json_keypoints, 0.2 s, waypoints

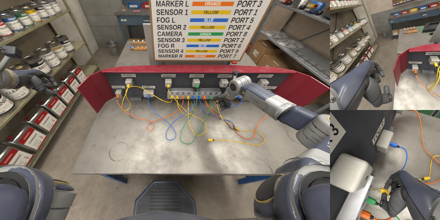R 614 -331 870, 38 53 -76, -2 -82 -58, 2, tips 18 34 107, 19 57 109, 6 45 63, -10 43 56, -22 41 51. L 473 446 1104, 19 -32 -93, -87 -50 0, 15, tips 18 -26 106, 17 -69 107, 6 -44 74, -10 -41 66, -22 -40 59. Base. Head 0 52. Camera 109 0 1434, 61 0 -79, 0 -100 0
{"right": {"points": [568.9, -393.9, 961.3, 614.3, -321.7, 876.2, 613.8, -339.4, 863.7], "thumb": [17.7, 34.0, 106.6], "index": [18.6, 56.9, 108.9], "middle": [6.2, 44.6, 63.0], "ring": [-10.4, 43.0, 55.7], "little": [-22.0, 41.2, 50.7]}, "left": {"points": [450.6, 485.0, 1215.0, 457.9, 437.2, 1103.7, 488.4, 454.8, 1103.8], "thumb": [17.6, -25.8, 106.0], "index": [17.3, -68.6, 107.5], "middle": [6.3, -43.5, 74.3], "ring": [-9.9, -40.6, 66.1], "little": [-21.6, -39.5, 59.3]}, "base": [0.0, 0.0, 0.000], "head": [-0.002, 0.908]}

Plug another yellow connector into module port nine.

{"right": {"points": [580.0, -394.3, 961.4, 625.6, -322.9, 875.8, 625.2, -339.2, 864.3], "thumb": [19.9, 55.0, 93.4], "index": [22.6, 35.9, 93.6], "middle": [6.2, 44.6, 62.9], "ring": [-10.6, 43.3, 55.6], "little": [-21.5, 41.2, 50.6]}, "left": {"points": [450.2, 484.9, 1215.1, 457.6, 437.1, 1103.9, 488.0, 454.7, 1103.9], "index": [17.2, -69.3, 107.6], "middle": [6.3, -43.5, 74.4], "ring": [-10.0, -40.7, 65.5], "little": [-21.2, -39.6, 59.1]}, "head": [-0.005, 0.907]}
